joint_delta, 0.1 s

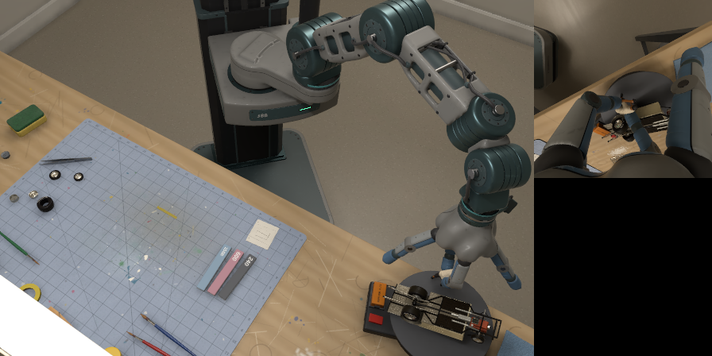R joints -42 23 40 70 16 60 31, 688 225 886, 19 -8 -98, 87 -44 21, 14, tips 0 -16 157, 117 0 145, 0 17 158, -111 0 148. Torso joints 517. Camera 1000 -190 1758, -56 13 -82, 22 97 0

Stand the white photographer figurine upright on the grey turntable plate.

R501504495511490493490486t500501500i501500500m500498499r499500499
